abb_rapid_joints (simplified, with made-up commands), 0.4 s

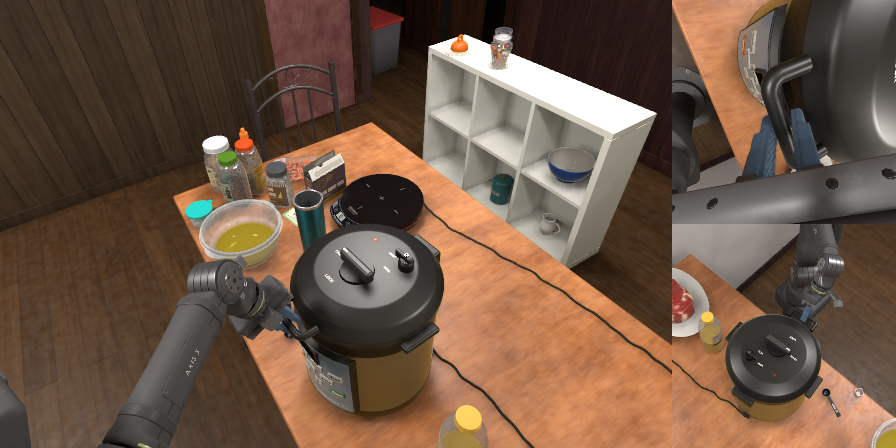R joints -49 -19 106 -19 73 135, 277 189 354, 47 5 -88, 88 10 47, 18. Camera 149 -377 1115, 31 68 -67, 88 -47 -8
MoveAbsJ [-49.1,-19.3,106.4,-19.4,72.5,135.3], v10, fine, tool0;
g_MoveTo 17.7;

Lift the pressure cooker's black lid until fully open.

MoveAbsJ [-48.9,-19.3,106.4,-19.3,72.5,135.1], v10, fine, tool0;
g_MoveTo 11.6;
